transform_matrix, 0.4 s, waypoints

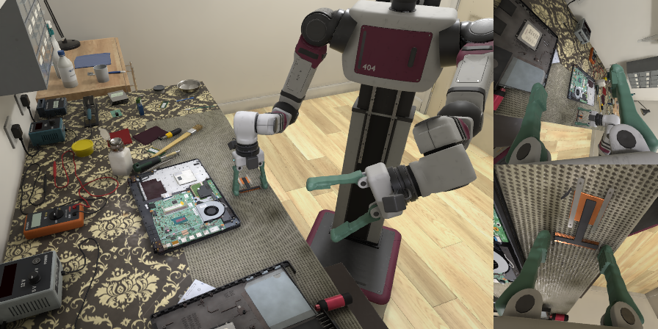R 377 -302 767, 10 10 -99, -71 71 0, 77. L 679 -11 1039, 33 -82 -46, -1 -49 87, 100. Camera 1186 79 1502, -73 -35 -59, -43 90 -1
right matrix: -0.701 -0.706 0.100 0.377 -0.699 0.708 0.100 -0.302 -0.141 0.000 -0.990 0.767; gripper: 0.077
left matrix: 0.942 -0.014 0.334 0.679 0.285 -0.490 -0.824 -0.011 0.175 0.872 -0.458 1.039; gripper: 0.100

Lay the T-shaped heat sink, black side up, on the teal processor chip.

right matrix: -0.701 -0.705 0.103 0.377 -0.699 0.709 0.098 -0.302 -0.142 -0.003 -0.990 0.767; gripper: 0.052
